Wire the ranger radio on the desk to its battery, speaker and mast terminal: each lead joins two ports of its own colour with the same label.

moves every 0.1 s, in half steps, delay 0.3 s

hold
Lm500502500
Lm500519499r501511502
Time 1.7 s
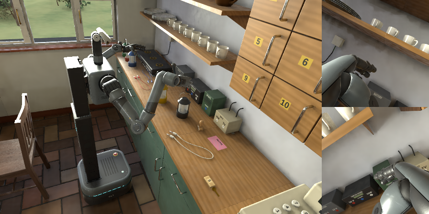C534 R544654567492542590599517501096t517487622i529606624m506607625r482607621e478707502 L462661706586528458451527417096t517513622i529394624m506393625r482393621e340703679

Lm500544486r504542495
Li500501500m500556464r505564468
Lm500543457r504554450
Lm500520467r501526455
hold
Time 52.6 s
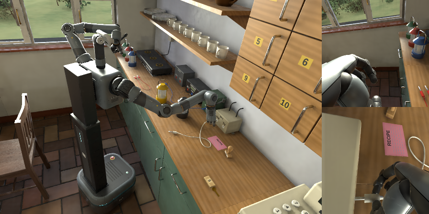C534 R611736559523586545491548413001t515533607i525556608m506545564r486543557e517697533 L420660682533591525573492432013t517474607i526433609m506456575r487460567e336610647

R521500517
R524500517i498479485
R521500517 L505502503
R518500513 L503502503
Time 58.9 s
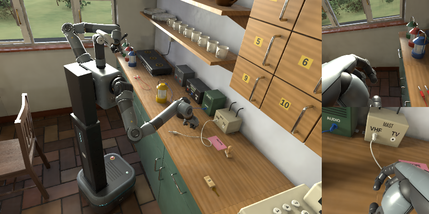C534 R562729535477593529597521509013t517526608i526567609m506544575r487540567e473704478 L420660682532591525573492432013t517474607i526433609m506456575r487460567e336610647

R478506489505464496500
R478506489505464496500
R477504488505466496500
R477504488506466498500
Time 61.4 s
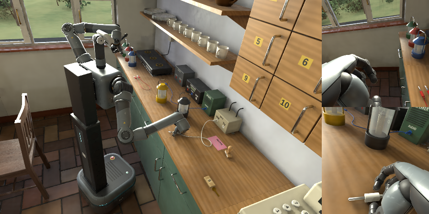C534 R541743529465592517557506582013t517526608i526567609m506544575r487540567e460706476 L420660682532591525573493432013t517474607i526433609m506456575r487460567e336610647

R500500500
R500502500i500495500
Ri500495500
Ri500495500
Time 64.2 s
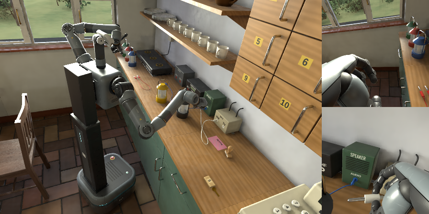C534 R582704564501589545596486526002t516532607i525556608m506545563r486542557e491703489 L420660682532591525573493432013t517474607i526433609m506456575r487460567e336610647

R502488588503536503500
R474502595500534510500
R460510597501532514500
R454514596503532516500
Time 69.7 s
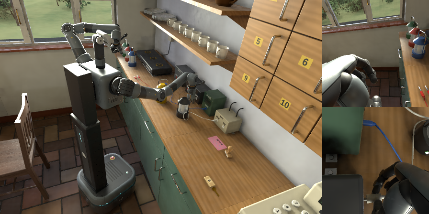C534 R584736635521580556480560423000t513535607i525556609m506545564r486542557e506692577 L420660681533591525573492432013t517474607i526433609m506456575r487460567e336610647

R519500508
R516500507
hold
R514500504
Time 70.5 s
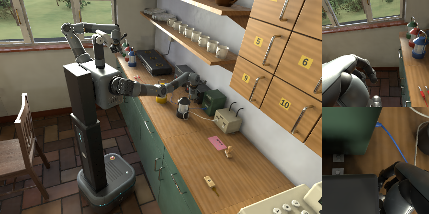C534 R587736636521580556480560423000t511536606i525556609m506545564r486543557e508686579 L419660681533591525573492432013t517474607i526433609m506456575r487460567e336610647

R496500501
hold
hold
R498500504t509521488 L497500500
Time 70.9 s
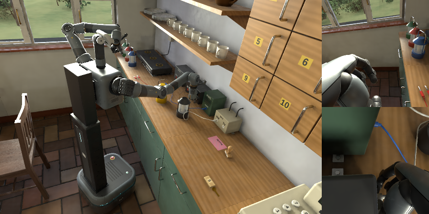C534 R587736636522579557480560423000t511536606i525556609m506545563r486543557e508688578 L420660682532591525573493432013t517474607i526433609m506456575r487460567e336610647

R498498504t508515492i499485489m500499503r500499502
Rt505502499i500499497m500500506r500497506
R497494503t504492501i501509500m500499510r500499506
R494488502t504490501i501511500m500500509r500498507
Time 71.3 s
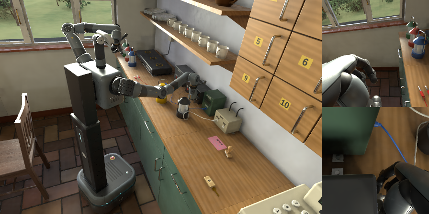C534 R587736636522580556480560423000t512535606i525556609m506545563r486543557e508689578 L420660682532591525573493432013t517474607i526433609m506456575r487460567e336610647

R487482497t504489501i501510500r500499505
R476474489t502495501i501507500m500500503r500499504
R465468482t501499500i500501500e491542476
R458468480e488544476
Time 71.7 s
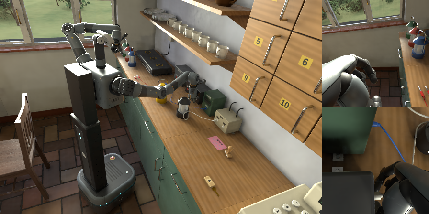C534 R585733636522579557480560423012t516527607i526566609m506544574r487540565e507690578 L420660682532591525573492432013t517474607i526433609m506456575r487460567e336610647

R454472478i500498500e484542480
R461480483e488532482
R471486490i500499500e507516471
R485494494498500501500e514504473
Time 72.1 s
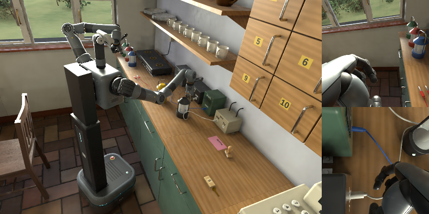C534 R576726632522579557480561423014t518526607i526568609m506544575r487540567e504700573 L420660682532591525573492432013t517474607i526433609m506456575r487460567e336610647

hold
hold
hold
R498498501497492497500t499497500i500503500
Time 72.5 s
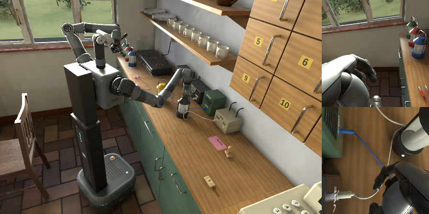C534 R572724631522580556480560423013t518526607i526567609m506544575r487540567e505702568 L420660682532591525573492432013t517474607i526433609m506456575r487460567e336610647

R497496503495482494500t500491501i501509500
R497492503495476491500t500490501i501510500
R497490503494470489500i501508500
R495492504493468488500t500496500
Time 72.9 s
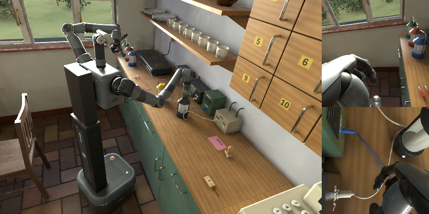C534 R572724631520580556487559420018t517523608i526570609m506544575r487540567e505702568 L420660682532591525573492432013t517474607i526433609m506456575r487460567e336610647

R495490504494468487500
R495490504494468487500
R495492504496468485500
R495492504499466486500
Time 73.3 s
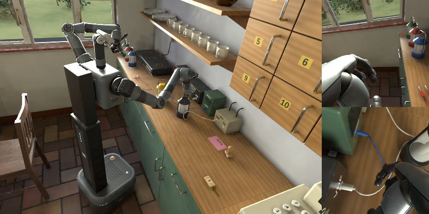C534 R571722632515581556508556417029t517515608i527577609m506544575r487540567e506703566 L420660682532591525573492432013t517474607i526433609m506456575r487460567e336610647

R495492504499466486500
R495490504499468486500e509506470
R497490503502468486500
R497488500502468486500
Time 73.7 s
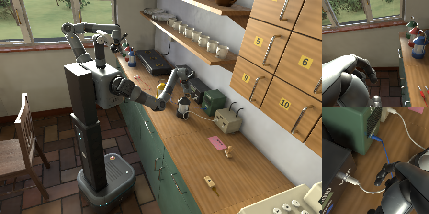C534 R570720633509582557535551421029t517515608i527578609m506544575r487540567e507705561 L420660682532591525573492432013t517474607i526433609m506456575r487460567e336610647

R499482493497470484500
R509466472493474482500
R516450453488476479500
R524440437484482477500
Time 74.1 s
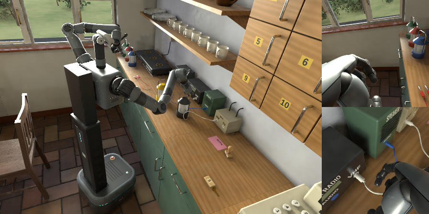C534 R569718633504581558558545433029t517515608i527578609m506544575r487540567e508706554 L420660682532591525573492432013t517474607i526433609m506456575r487460567e336610647

R527434432481488477500
R528434429480490478500e527468450
R528434429480490478500
R528438426482492478500
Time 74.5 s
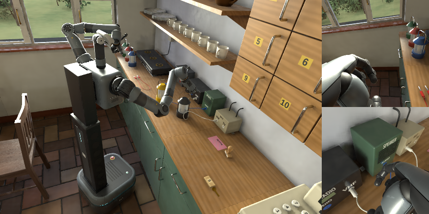C534 R574705619511587549576524440029t517515608i527578609m506544575r487540567e513703542 L420660682532591525573492432013t517474607i526433609m506456575r487460567e336610647

R530444422484494480500
R531464414487498484500
R531486408492502491500e492494429
R532506405497504497500e484502429
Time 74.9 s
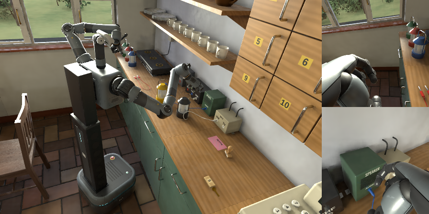C534 R580692605521590538582505443029t517515608i527578609m506544575r487540567e516698533 L420660682533591525573492432013t517474607i526433609m506456575r487460567e336610647

R530518404500508500500e477508434
R529524405501510502500e472512440
R529522405503510500500e471510444
R529524405501508502500 L500500500
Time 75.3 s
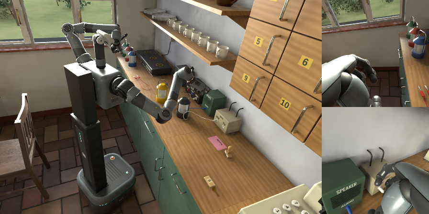C534 R587690584527590534581498441029t517515608i527578609m506544575r487540567e515696519 L420660682533591525573492432013t517474607i526433609m506456575r487460567e336610647

R529524405501508502500
R532524405501510502500
R530524404501510502500
R529524405501510502500e475502466
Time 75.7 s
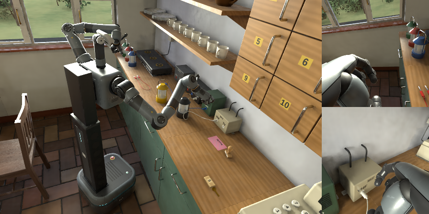C534 R593696563528590533577500436029t517515608i527578609m506544575r487540567e508699506 L420660682533591525573492432013t517474607i526433609m506456575r487460567e336610647

R530524407501510502500e477500468
R530522404501508502500e479500473
R530522404501508502500e482502478
R530524404501510502500e485500481
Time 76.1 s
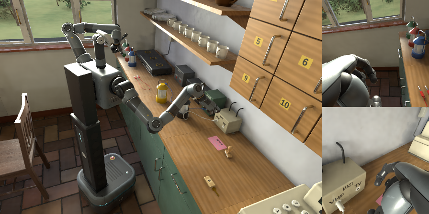C534 R600702538529590533572502430029t517515608i527578609m506544575r487540567e501701496 L420660682533591525573492432013t517474607i526433609m506456575r487460567e336610647

R530524404501510502500e489496483
R529522405501510502500e492494486
R529522405501510502500e496492488
R529522405501510502500e500488490
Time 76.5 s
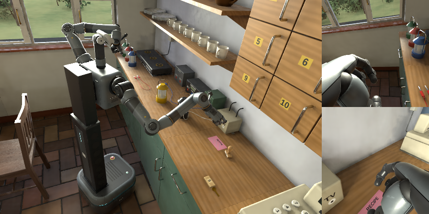C534 R607707517529590532567505426029t517515608i527578609m506544575r487540567e497700492 L420660682533591525573492432013t517474607i526433609m506456575r487460567e336610647

R529522405501508502500
R532522405501508502500
R530522409502510499500
R524518427500508500500
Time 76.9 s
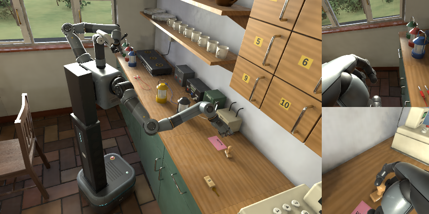C534 R613712495530590532562507422029t517515608i527578609m506544575r487540567e497698490 L420660682533591525573492432013t517474607i526433609m506456575r487460567e336610647

R516512449500506500500
R507504474
R502500493
hold
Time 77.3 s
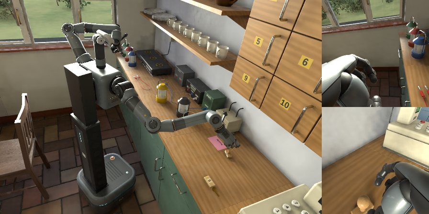C534 R618716479531590531557509419029t517515608i527578609m506544575r487540567e501694491 L420660682533591525573492432013t517474607i526433609m506456575r487460567e336610647

hold
hold
hold
hold
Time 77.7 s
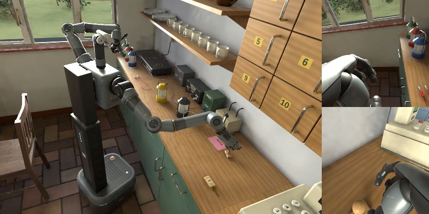C534 R618716478531590531557508418029t517515608i527578609m506544575r487540567e501694491 L420660682532591525573492432013t517474607i526433609m506456575r487460567e336610647

R500500503
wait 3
R509514508
R518528519
R520536522
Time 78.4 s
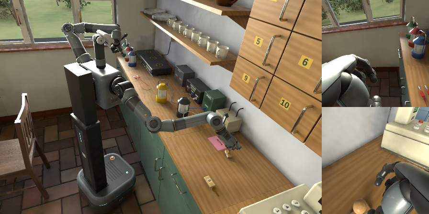C534 R618716478531590531557508418029t517515608i527578609m506544575r487540567e501694491 L420660682532591525573492432013t517474607i526433609m506456575r487460567e336610647

R519540521
R513538513
R505532503
R500528500
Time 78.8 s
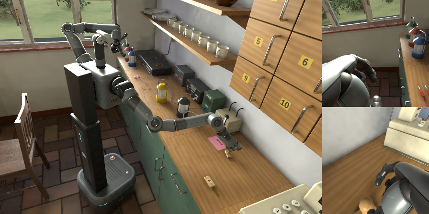C534 R622723482531590531557508418029t517515608i527578609m506544575r487540567e504695495 L420660682532591525573493432013t517474607i526433609m506456575r487460567e336610647

R498524501
R500516500
hold
hold
